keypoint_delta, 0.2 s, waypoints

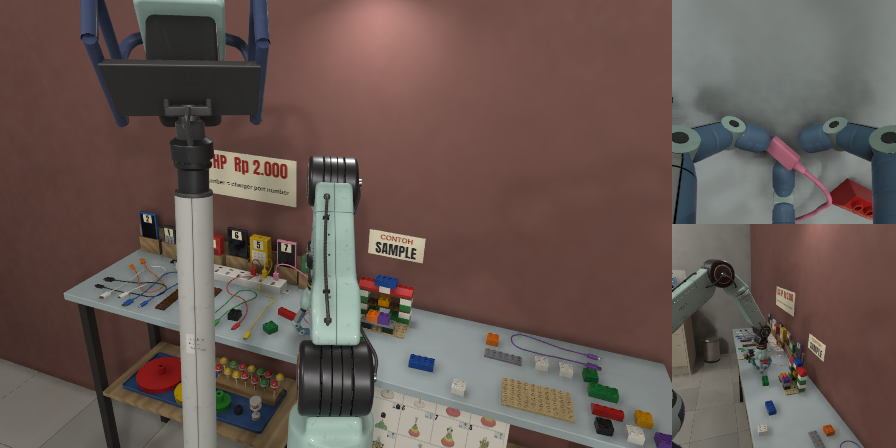R -33 826 1139, -6 100 4, -85 -7 52, 25, tips 0 -20 132, 18 10 132, -18 10 133. Base. Camera 829, 1 39 92, 100 -4 0

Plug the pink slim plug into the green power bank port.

R500501499502501499494499504t500500500i500500500m501500500
